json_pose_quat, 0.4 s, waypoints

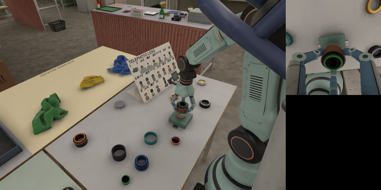R 289 -136 101, 0 0 -100, -62 -79 0, 55, tips 0 -36 146, 31 18 146, -30 18 146. Base. Camera 38 500 701, 49 -62 -62, -80 -60 -4
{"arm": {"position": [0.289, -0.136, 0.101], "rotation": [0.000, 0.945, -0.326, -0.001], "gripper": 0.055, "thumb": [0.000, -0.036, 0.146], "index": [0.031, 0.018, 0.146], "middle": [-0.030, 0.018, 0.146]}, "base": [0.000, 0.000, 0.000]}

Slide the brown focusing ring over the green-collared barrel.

{"arm": {"position": [0.289, -0.136, 0.103], "rotation": [0.000, 0.946, -0.326, -0.001], "gripper": 0.072, "thumb": [0.000, -0.044, 0.146], "index": [0.038, 0.022, 0.147], "middle": [-0.038, 0.022, 0.147]}}
